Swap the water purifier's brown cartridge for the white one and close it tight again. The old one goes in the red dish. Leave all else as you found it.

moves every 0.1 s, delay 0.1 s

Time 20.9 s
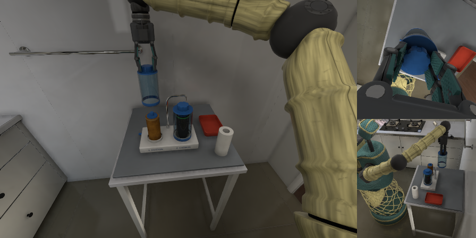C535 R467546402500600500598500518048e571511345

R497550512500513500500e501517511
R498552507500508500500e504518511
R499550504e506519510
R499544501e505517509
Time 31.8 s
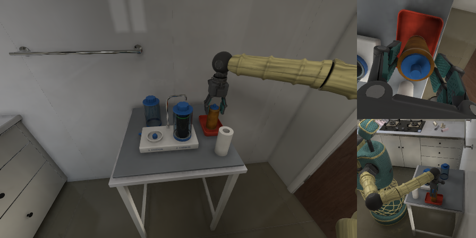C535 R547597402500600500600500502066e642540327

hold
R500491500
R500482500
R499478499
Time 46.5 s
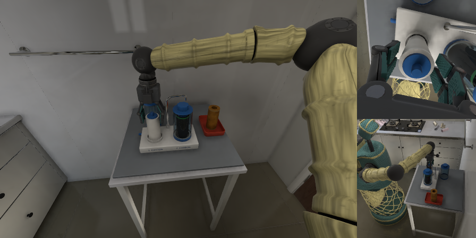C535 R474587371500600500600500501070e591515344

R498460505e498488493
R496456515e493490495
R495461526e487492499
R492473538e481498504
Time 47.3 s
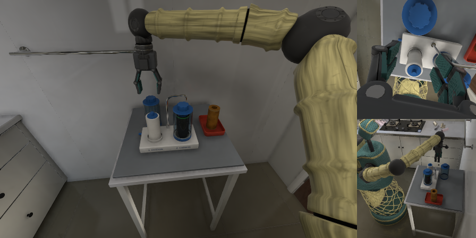C535 R469564395500600499600500501070e577514346

R493524535e483517513
R496524521e491513509
R498520509e498509505
R499511502
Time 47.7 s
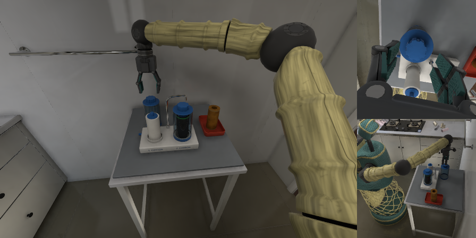C536 R466572407500600499600500501070e572519350

R500504500
hold
hold
R499508499
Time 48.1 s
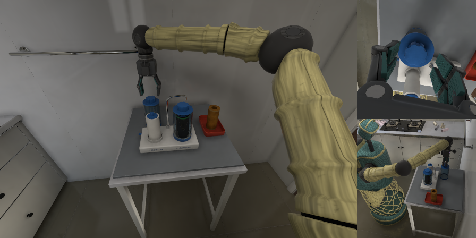C535 R466574408500600500600500501070e572520351

R499516499
R499520500
R500517500
R500510500
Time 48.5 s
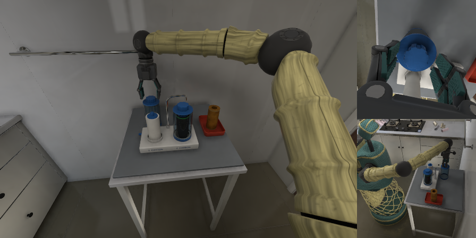C535 R466581408500600500600500501070e572523352

hold
hold
R500499500500500500470
hold
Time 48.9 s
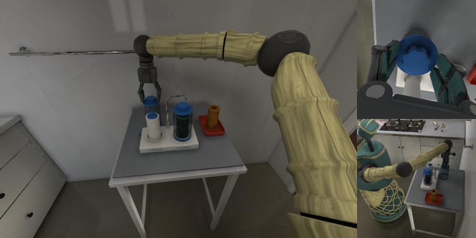C535 R466583408500600500600500501070e573523352

hold
hold
hold
hold
R500491499500500500490
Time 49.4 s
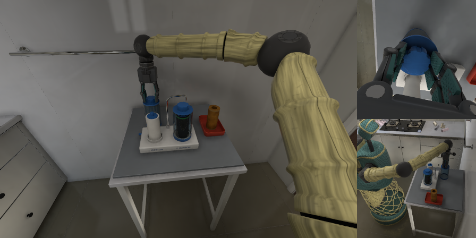C535 R466582408500600500600500501047e573523352

R500481499e499495498
R499466499e498490495
R500455499e495485492
R500448496500496500500e495481489
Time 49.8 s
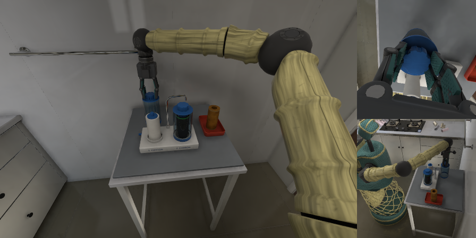C535 R466573408500600500600500501047e571519350

R501447492500492500500e496481489
R502451488501487500500e499483490
R503457484500483500500e502487491
R504463482500482500500e504489492
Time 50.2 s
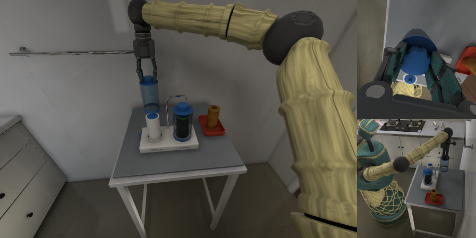C535 R467551404500600500599500516047e571511345

R504469479500482500500
R505474476500482500500
R506478472500482500500
R506483468500481500500
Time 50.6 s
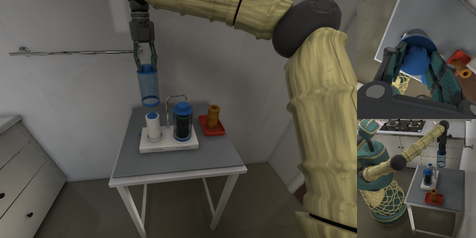C535 R469538394500600501590500543047e576507342

R507486465499481500500e517498495
R508491462499483500500e519500496
R508496462499485500500e519500496
R506502469500488500500
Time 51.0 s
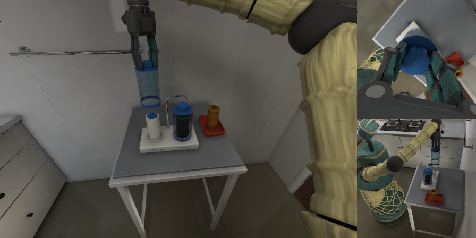C535 R472533378500600500576500565047e584506339

R503506479500493500500
R502506491499497500500
hold
hold
